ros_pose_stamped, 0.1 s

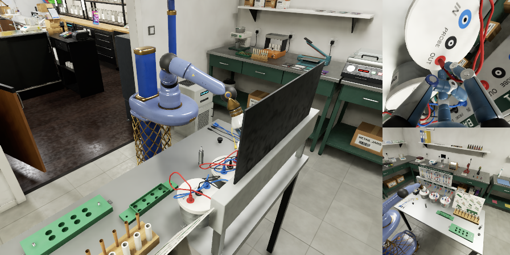R 703 -102 155, 55 2 -84, 84 0 55, 16, tips 0 28 100, 10 -2 149, -9 -5 147. Base. Camera 1104 -984 794, -56 65 -51, 75 66 2
pose: {position: {x: 0.7025, y: -0.1016, z: 0.1552}, orientation: {x: 0.675, y: 0.680, z: 0.208, w: 0.197}}
gripper: {position: 0.0163}
thumb: {thumb_x: 0.0000, thumb_y: 0.0279, thumb_z: 0.1003}
index: {index_x: 0.0099, index_y: -0.0017, index_z: 0.1492}
middle: {middle_x: -0.0091, middle_y: -0.0053, middle_z: 0.1469}
base: {forward: 0.0000, left: 0.0000, turn_left: 0.000}

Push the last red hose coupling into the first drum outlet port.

pose: {position: {x: 0.7015, y: -0.1018, z: 0.1553}, orientation: {x: 0.675, y: 0.681, z: 0.207, w: 0.196}}
gripper: {position: 0.0245}
thumb: {thumb_x: 0.0000, thumb_y: 0.0279, thumb_z: 0.1001}
index: {index_x: 0.0171, index_y: 0.0030, index_z: 0.1492}
middle: {middle_x: -0.0163, middle_y: -0.0007, middle_z: 0.1468}
base: {forward: 0.0001, left: 0.0000, turn_left: 0.000}
